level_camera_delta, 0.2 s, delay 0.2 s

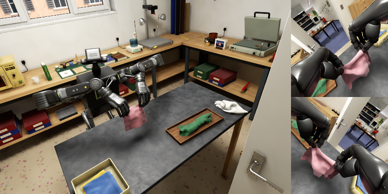R -159 598 780, 26 97 -1, 78 -21 -59, 0, tips 19 40 123, 22 55 126, 5 53 125, -13 48 122, -27 50 110. L -76 596 842, -7 97 -25, -31 22 92, 0, tips 14 -39 124, 20 -53 126, 4 -54 127, -12 -47 122, -28 -49 109. Base. Camera 823, -4 54 84, 100 8 0

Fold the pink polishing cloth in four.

R500500500500500500500t500531484i497480491m500492496r500500500l500500500 L500500500500500500500t503484494i499510496m501507496r500500500l500500500 B500500500
